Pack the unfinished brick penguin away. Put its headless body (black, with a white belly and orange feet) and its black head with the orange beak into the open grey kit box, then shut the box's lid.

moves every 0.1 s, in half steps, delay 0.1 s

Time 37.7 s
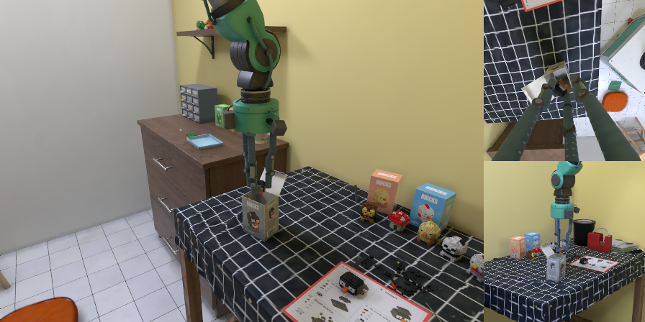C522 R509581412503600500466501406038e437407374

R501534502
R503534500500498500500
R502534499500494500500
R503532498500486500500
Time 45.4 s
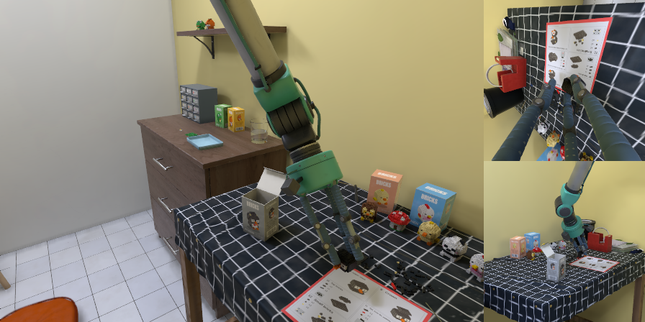C522 R550596372535582454407537496037e455436374

R432444565529542485500
R430448569527542486500
R428450571529544488500
R427454572532544493500
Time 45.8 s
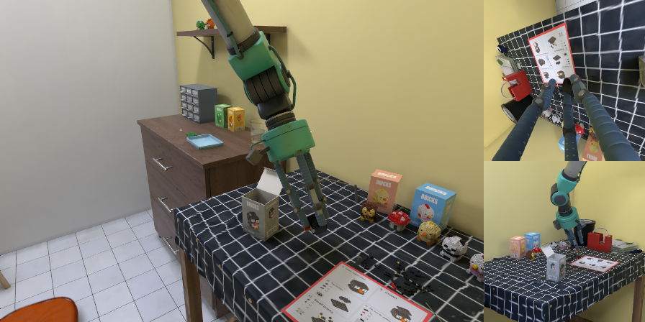C522 R536585386533586461416546529037e443423376

R427460572537544499500
R423466574543544510500
R423472574546542517500
R428484571547542522500
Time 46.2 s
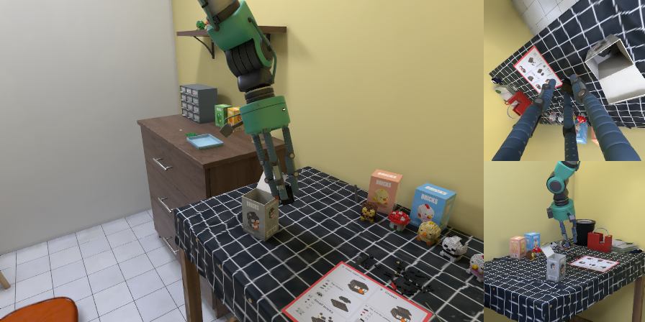C522 R521577400523594476431533564037e432413376

R436496565542538525500
R455506547532530521500
R473508531522520516500
R485508514512510509500
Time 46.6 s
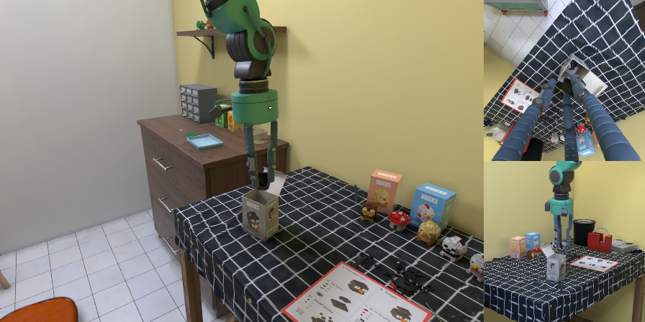C522 R510576412506600497446506584037e430408372

R494504505
hold
hold
hold
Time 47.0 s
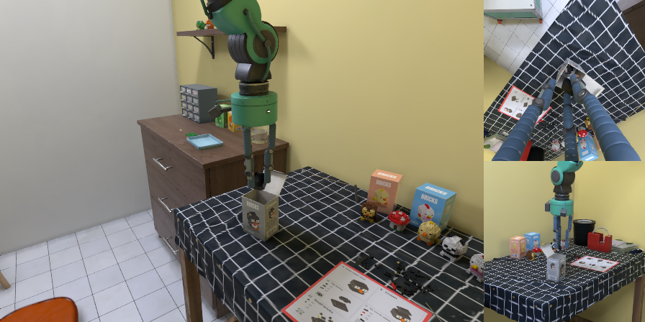C522 R509577413503600500448502586037e431408372

R500504500501502502500
R498508501
R498516501
R498522501503500500500
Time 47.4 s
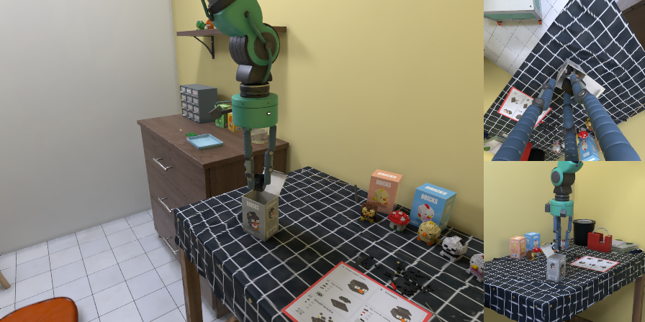C522 R509578413503600501449501586037e432409372

R500530500
R500532500
R500532500
R503532500
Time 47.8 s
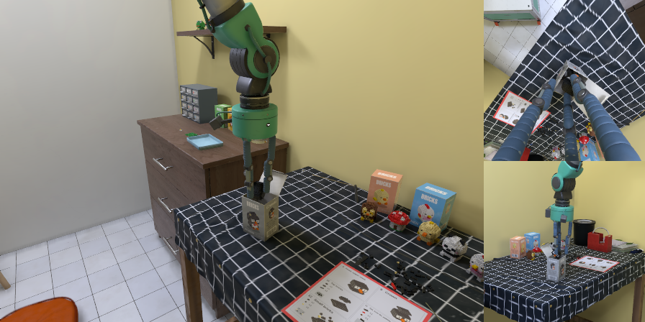C522 R508584413502600502449500586037e435412373

R503532500500496500500
R502530499500490500500
R502524499499480498500
R503520498500472497500
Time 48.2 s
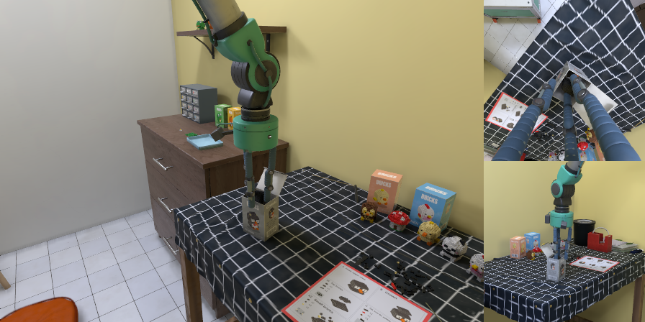C522 R509591413502600502445500584037e438416374

R504520499499468498500
R503520498500466500500
R504526499500472500500
R504530499499480498500
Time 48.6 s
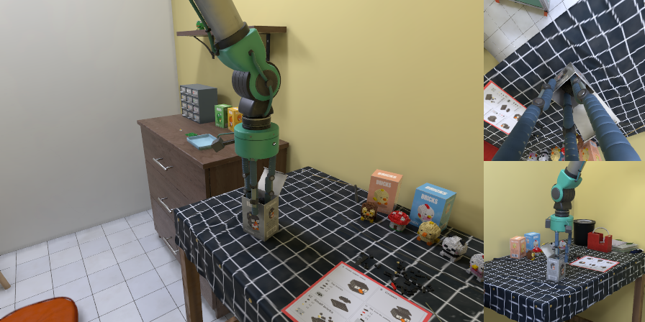C522 R510595413502600502427500569037e440419375

R503534498499490498500
R500532500500496500500
R500522500
R501512502500500500510
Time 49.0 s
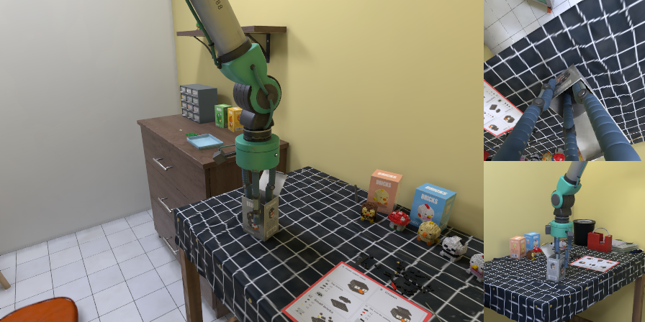C522 R510602413502600502423501564037e443423377

R500504500500500500504
hold
hold
R500500500
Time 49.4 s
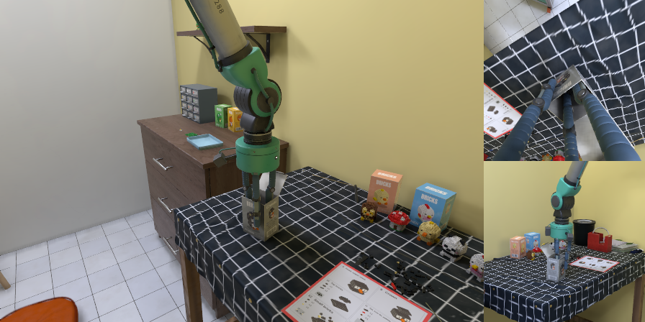C522 R510603413502600502423501564041e444424377

hold
hold
hold
R500486500
R499468498
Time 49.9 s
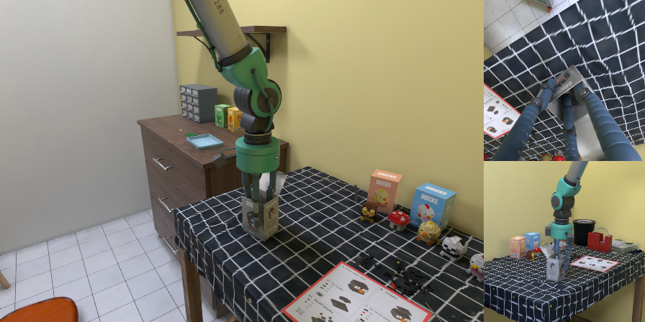C522 R510603413502600502423501564042e444424377

R499442498
R499424498499498498500
R502410506496496498500
R507406515489490496460
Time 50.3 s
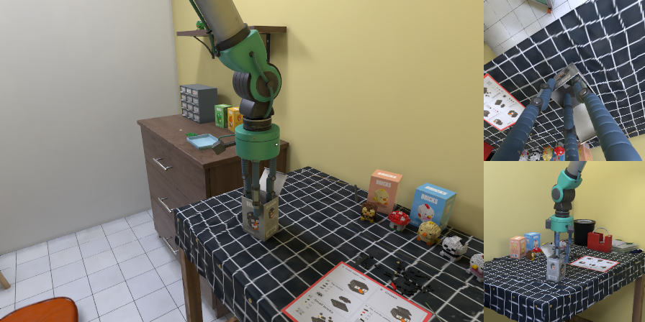C522 R510593413503600502423501563042e439418375

R521414537477480490500
R532422558465468484500
R543444578456460479500
R550468588450458478500
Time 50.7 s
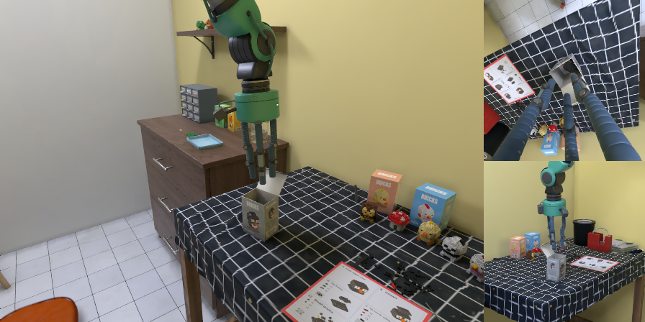C522 R514575419510599489415515551034e431411379

R547508580450460481500
R540540565453464481500
R524552537463474485500
R510542520474484490500
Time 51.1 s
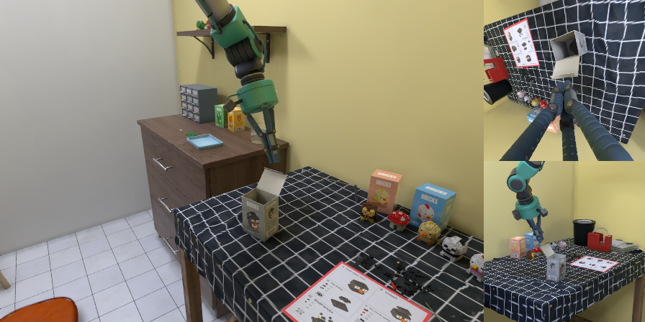C522 R523575434529588462409538518002e431423399

R504526505488492494500
R501514502495496496500
hold
hold
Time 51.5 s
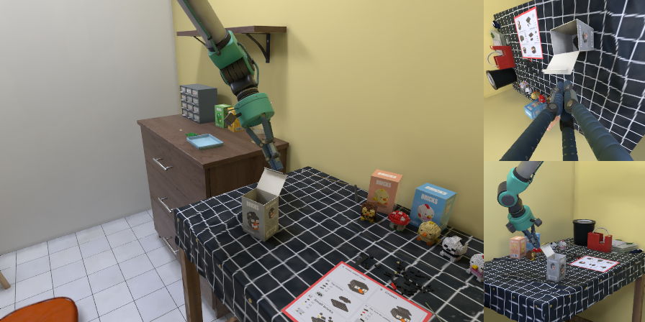C522 R524580437537581455410544506002e432431406

hold
hold
hold
hold
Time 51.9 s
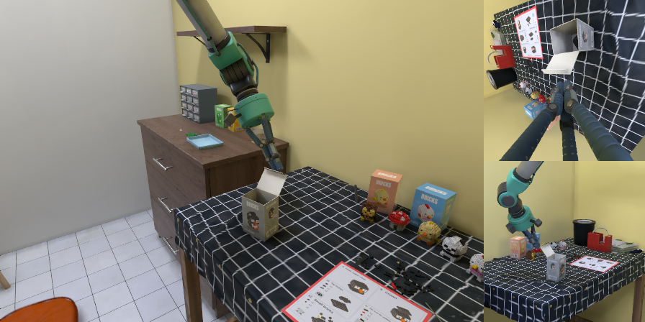C522 R524581437537581455410544506002e432431406

R504508492
R509518483
R512526470
R509520465
R495496464
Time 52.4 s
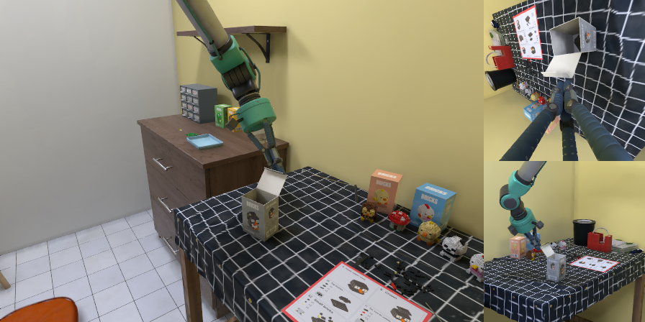C522 R526584434537581455410544506002e434433405

R479472466
R466460463
R461466459
R457484455
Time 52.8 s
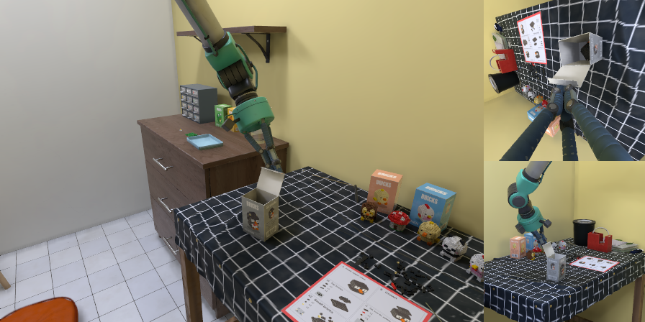C522 R523580427538581455411544506002e431427401

R457498455498500501500
R463516458
R470528465
R479534476
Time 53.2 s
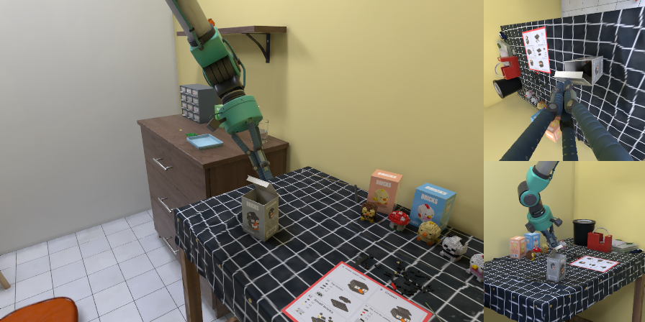C522 R514580418537581455410544505002e427421396

R488530484
R491524492
R496520495
R498514497
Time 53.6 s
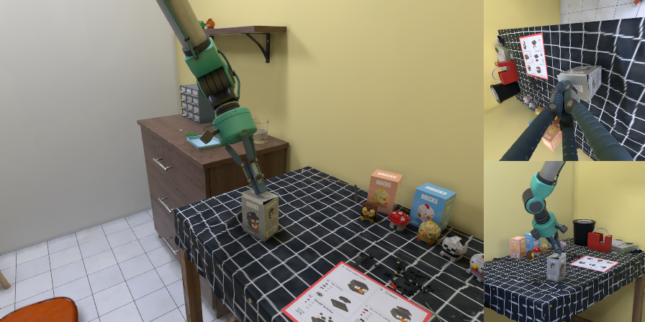C522 R511586414537581455410544505002e428423396

R499510498
hold
hold
R499498498
R499486498
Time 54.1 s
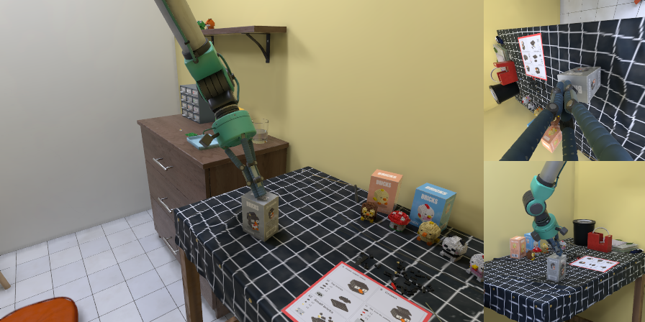C522 R511587414537581455410544505002e428424397

R497460502
R495432506501500502540
R488412517500500500540
R483402523500500500540
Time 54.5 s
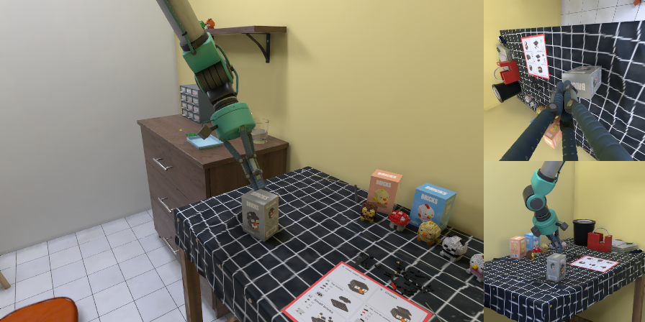C522 R510580414537581455410544505002e425419394

R476404528498502501540
R476410528498502501540
R480434523498502501540
R487456515500500500540
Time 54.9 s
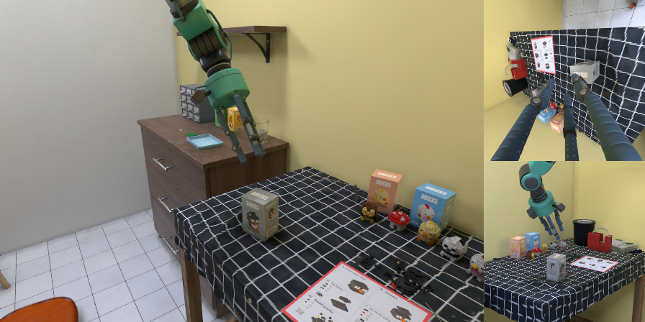C522 R506561419537581455410544505042e416408391

R495478506500500500540
R500492503500500500540
R500498500498500501540
R500500500498500501540
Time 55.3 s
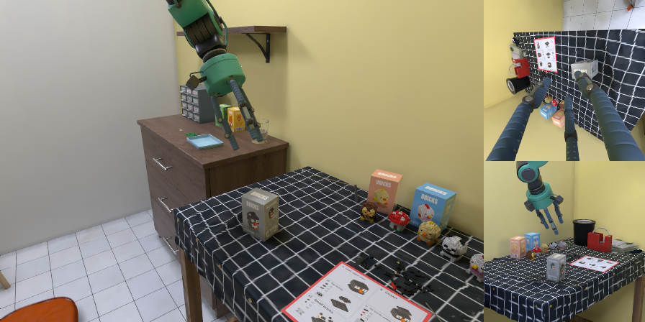C522 R505555422537581455410544505073e413405390

R500500500500500500538
R500500500
hold
hold
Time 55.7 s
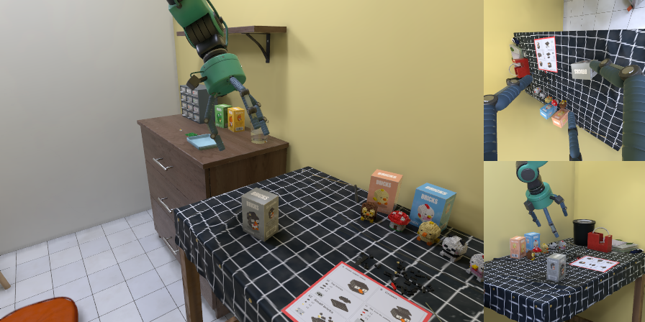C522 R505555422537581455410544505128e414405390

hold
hold
hold
hold
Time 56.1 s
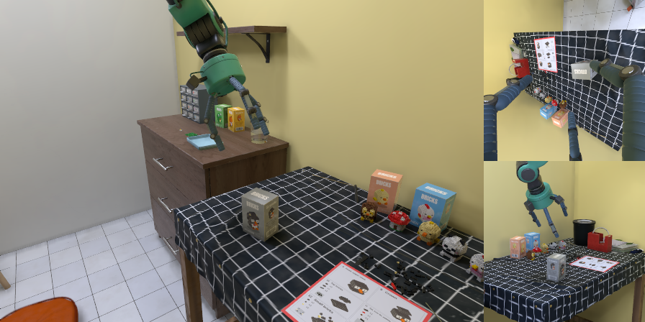C522 R505555422537581455410544505128e414405390

hold
hold
hold
hold
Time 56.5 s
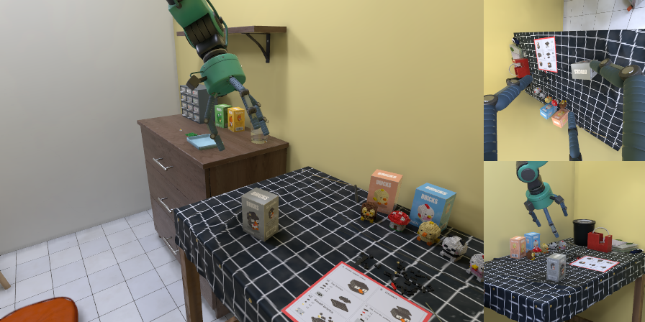C522 R505555422537581455410544505128e414405390

done
